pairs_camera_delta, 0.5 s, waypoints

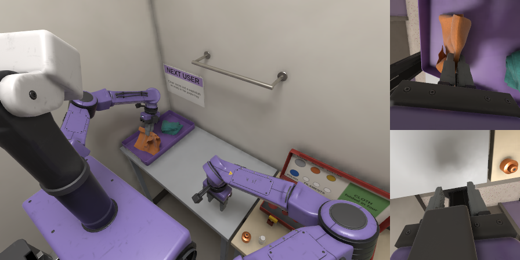R 85 278 777, 7 73 68, 74 42 -53, 47. L -254 15 1110, -18 88 44, 64 -23 73, 9. Base. Camera 1638, -7 -73 -68

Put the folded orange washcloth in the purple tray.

R: position x=+0 y=+0 z=+0 rotation rx=+0.0 ry=+0.0 rz=+0.0 | L: position x=+37 y=+18 z=+63 rotation rx=-2.9 ry=-1.2 rz=+2.1 grip=+15 | base forward=+0 left=+0 turn_left=+0.0
